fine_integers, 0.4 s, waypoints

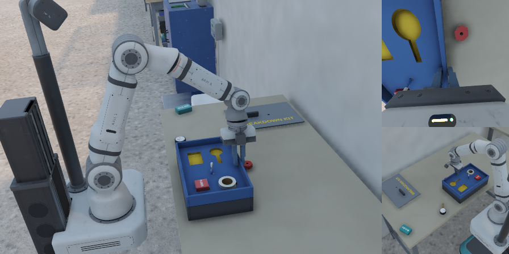R 516 -1 88, -1 -18 -98, 100 0 -1, 14. Base. Camera 255 -990 813, 9 86 -49, 99 -14 -7
51609,-147,8782,21336,21328,-1989,1354,0,0,0

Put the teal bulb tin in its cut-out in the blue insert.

51552,-83,11153,21333,21336,-1989,1354,0,0,0
